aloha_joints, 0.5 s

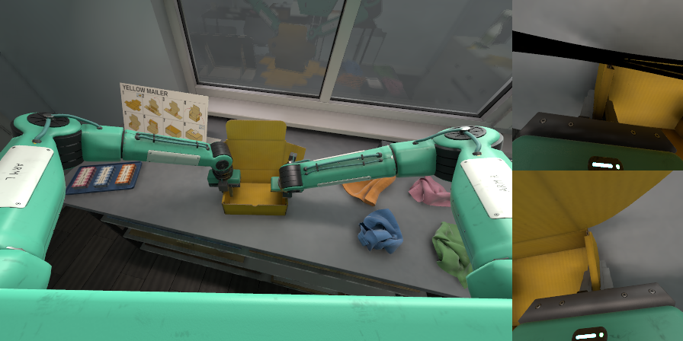R joints 81 29 -115 106 45 -65 96, 575 -99 30, 42 -1 -91, -1 -100 0, 9. L joints 84 29 -115 97 82 -63 70, 554 119 26, -1 -2 -100, -1 -100 2, 14. Torso joints 710. Base. Head 1 50. Camera 133 1 677, 64 1 -77, 2 -100 0
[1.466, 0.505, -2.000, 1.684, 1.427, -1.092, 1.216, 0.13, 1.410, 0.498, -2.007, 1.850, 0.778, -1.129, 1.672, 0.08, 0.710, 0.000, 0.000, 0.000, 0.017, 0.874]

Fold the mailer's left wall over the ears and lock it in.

[1.464, 0.504, -2.002, 1.680, 1.424, -1.095, 1.214, 0.05, 1.410, 0.497, -2.008, 1.849, 0.773, -1.131, 1.675, 0.00, 0.710, 0.000, 0.000, 0.000, 0.018, 0.874]
